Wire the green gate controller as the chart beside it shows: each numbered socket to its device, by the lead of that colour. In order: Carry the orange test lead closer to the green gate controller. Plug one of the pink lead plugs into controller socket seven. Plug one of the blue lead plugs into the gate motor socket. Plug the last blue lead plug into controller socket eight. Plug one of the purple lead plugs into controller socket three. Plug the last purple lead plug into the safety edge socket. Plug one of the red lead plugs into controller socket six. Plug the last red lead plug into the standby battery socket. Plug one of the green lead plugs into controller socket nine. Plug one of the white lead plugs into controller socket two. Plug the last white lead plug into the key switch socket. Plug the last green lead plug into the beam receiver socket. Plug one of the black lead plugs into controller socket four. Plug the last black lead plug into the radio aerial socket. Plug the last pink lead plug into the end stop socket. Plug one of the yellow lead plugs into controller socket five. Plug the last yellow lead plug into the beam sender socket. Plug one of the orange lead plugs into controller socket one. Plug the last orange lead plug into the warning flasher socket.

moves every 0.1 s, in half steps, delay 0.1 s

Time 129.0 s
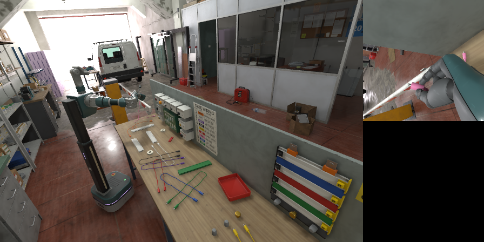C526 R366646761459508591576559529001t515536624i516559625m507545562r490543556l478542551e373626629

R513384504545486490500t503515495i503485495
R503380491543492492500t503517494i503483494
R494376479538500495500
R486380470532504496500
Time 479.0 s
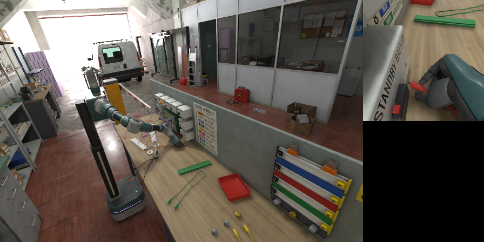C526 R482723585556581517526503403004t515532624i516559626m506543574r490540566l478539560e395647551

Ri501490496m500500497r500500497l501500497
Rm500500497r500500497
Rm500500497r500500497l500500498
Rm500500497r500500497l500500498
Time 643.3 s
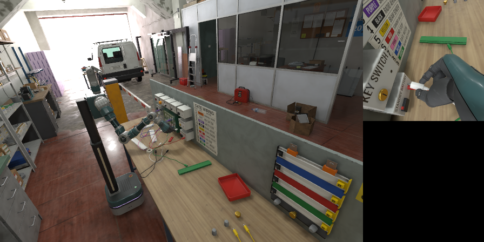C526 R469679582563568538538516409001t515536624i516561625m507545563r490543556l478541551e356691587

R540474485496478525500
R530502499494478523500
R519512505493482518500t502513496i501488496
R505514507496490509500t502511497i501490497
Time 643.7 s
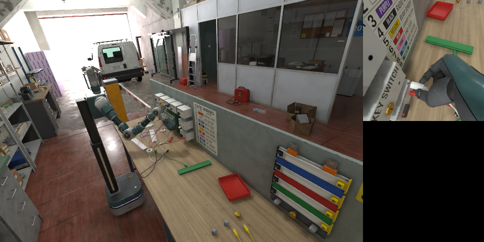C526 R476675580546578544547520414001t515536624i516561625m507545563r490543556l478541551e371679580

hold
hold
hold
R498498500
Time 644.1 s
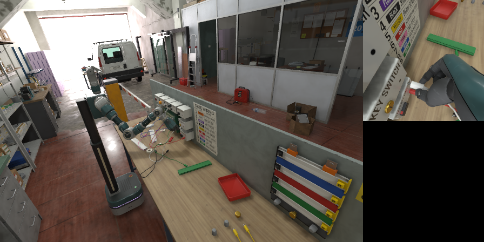C526 R477677580542579544549520415001t515536625i515561625m507545563r490543556l478541551e372678579

hold
R503494506497504505500
R510492510496506509500t501510497i502491497
R512492512495506507500
R510496510t501509497i501491497
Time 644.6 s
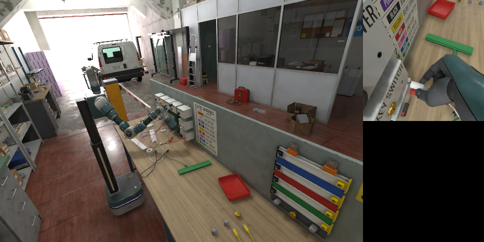C526 R479676581541582541546521414001t515536625i516561625m507545563r490543556l478541551e374676581

R505496507
R503498506
R505498505
R505498505
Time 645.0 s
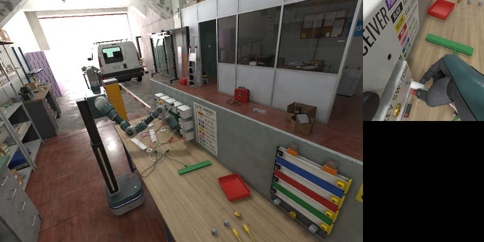C526 R480676582540582540545520413001t515536624i515561625m507545563r490543556l478541551e377675582

R503496504
R501498504t501510497
R501498504t502512496i502489497
Rt502514496i502487496
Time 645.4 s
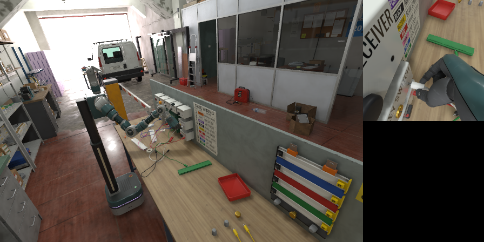C526 R481676583540582540545520413001t514537624i515561625m507545563r490543556l478541551e377674582

R501498504t503515495i502485495
Rt504516494i503483494
R501498504t504518493i503481493
hold
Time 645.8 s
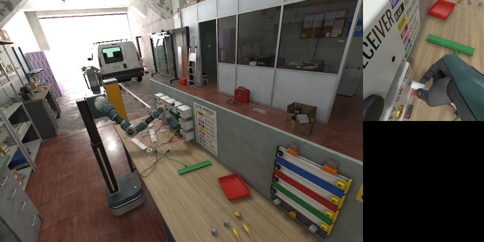C526 R481676583540582540545520413000t514538624i515562625m507545563r490543556l478541551e378674583

hold
R501500506506502501500
R501500506511506502500t505519493i504479492
R501500508513508504500
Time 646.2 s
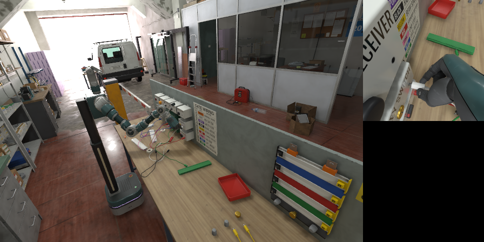C526 R482676583540582541543523413000t513538624i515562625m507545563r490543556l478541551e378674583

R503498508513508504500
R503498508511506502500
hold
hold
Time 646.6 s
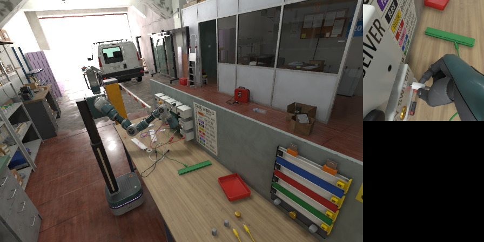C526 R482676583541580545538530413000t512539624i517562626m507545563r490543556l478541551e380673585

Rt508518493
hold
R502498510500502500500
R504496509498504500500
R506496511
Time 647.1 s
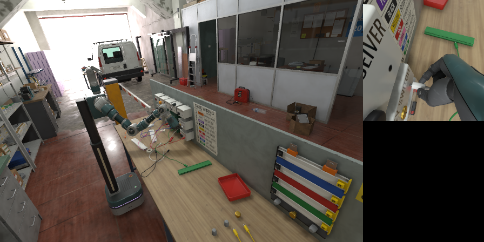C526 R482676584541580544537530412000t513539624i517562626m507545563r490543556l478541551e380673585

R506498509t508519492i502478491
hold
Rt500511495i502488495
Rt500512495i503487495
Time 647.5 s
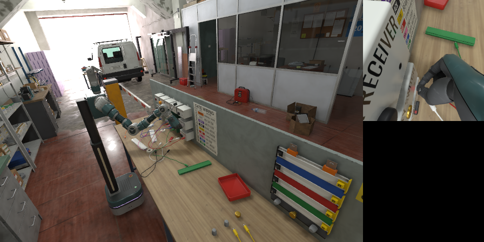C526 R484676586541580544536530412000t517545622i516554623m507544563r490543556l478541551e381672587

Rt498495502i499503502m499499512r500497510l501498509
Rt499497503i499501502
Rt499498502i499500501
Rt500502501i500496501r500500503l500500502
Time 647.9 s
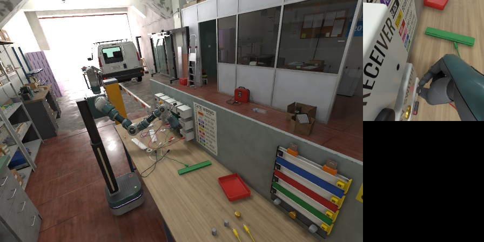C526 R483676585541580544536530412000t515541624i516556625m506543573r490540565l479539559e381672586

R489498496t500492500i499505500
R471498487t500486500i499511499
R450506483500494498500t500484500i499513499
R431520488497482496500
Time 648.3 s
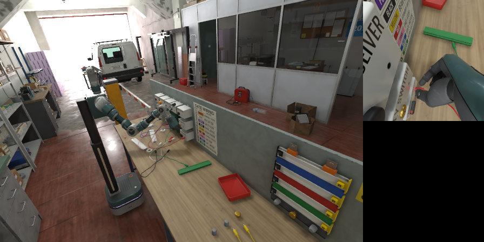C526 R480676583541580544537530412005t515533625i516562625m506544575r490540566l479539560e379673585

R423536500497468492500
R427548513496460491500i500502500
R435554522494456491500
R438554525494454491500
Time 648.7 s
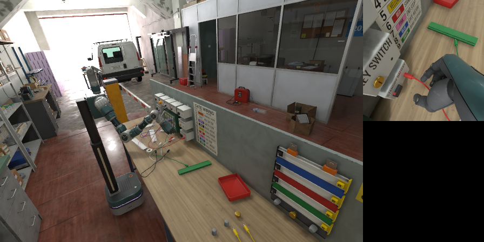C526 R465684584534579550558525422016t515525625i515568625m506544575r490540566l479539560e364684579

R439552525494456491500
R443548522496460491500
R453540521497466492500
R466528516497474494500
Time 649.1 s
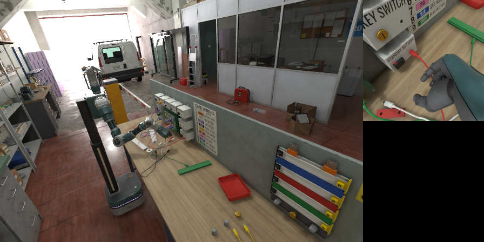C526 R453695589523580556580517442016t515525625i515569625m506544575r490540566l479539560e348690575

R477518510497484496500
hold
R494500501500498500500
hold
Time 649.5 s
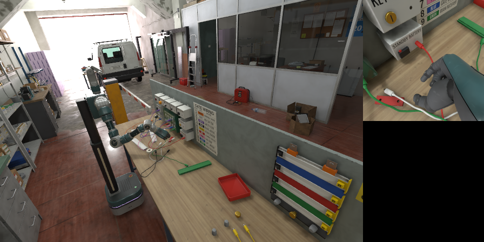C526 R449699590519580557586515450016t515525625i515569625m506544575r490540566l479539560e342692573

R498498500
R490502500t500502500i499499500
R469510499499500496500t500507499i500496499m500500499r500500499l500500499
R445522500497500494500t500503500i500499500r500499500l501500500
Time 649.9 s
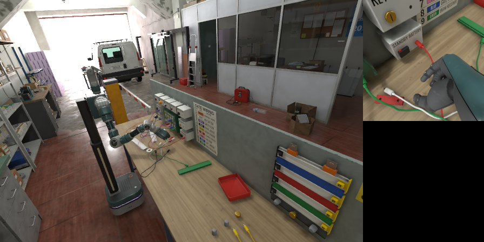C526 R448699590519580557586515451015t515526625i515568625m506544575r490540566l479539560e342692573

R425532499495500493500t500502500i500499500r500499500
R416536499494500491500t501505499i501495499m500500499r500500499l500500499
R414538497496500491500t500501500i499500500m500500501r500501500l499500500
R422536498497500492500t500504499i500496499m500500499r500501499l500500499
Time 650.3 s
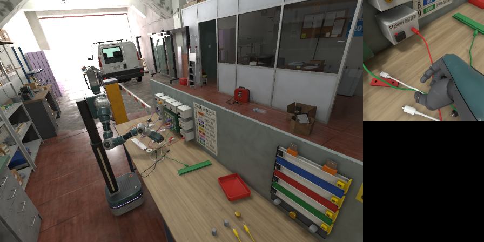C526 R433706590524581554586508450007t515531624i516564625m506543573r490540565l479539559e325695574

R437528497497500494500t499497501i499501501m500500501r500500501l500500501
R459518499497500496500t500497500
R482508501
hold
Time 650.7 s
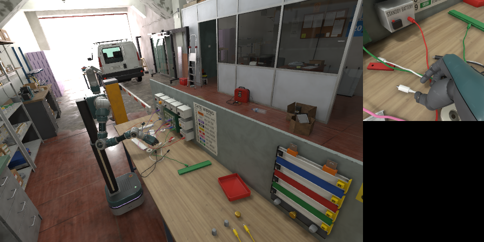C526 R422711589527581553586504450010t515529624i515565626m506543574r490540566l478539560e308696577

R498500502
hold
R501504506t500501501i500499500e502496487
R507512515e504492479
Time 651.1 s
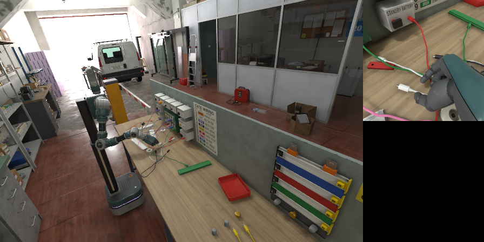C526 R422712589527581553587504450011t515528624i515566626m506543574r490540566l478539560e307696577

R514524522500502498500t500501500e506496487
R517534529
R515538528498502498500
R509534519e505504507
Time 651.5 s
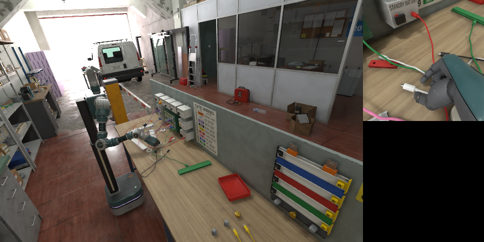C526 R425717594528581552586503449009t515530624i515565626m506543574r490540566l478539560e308696576

R502528510e500496490
R498518502e500492480
R498508500e499492484
Re500496490
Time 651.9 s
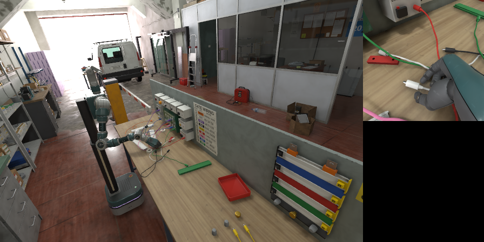C526 R426722595528581551586502449009t515529624i515565626m506543574r490540566l478539560e308696576

R498502500
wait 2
Rt500504500i500494500
hold
Rt500504500i501493500
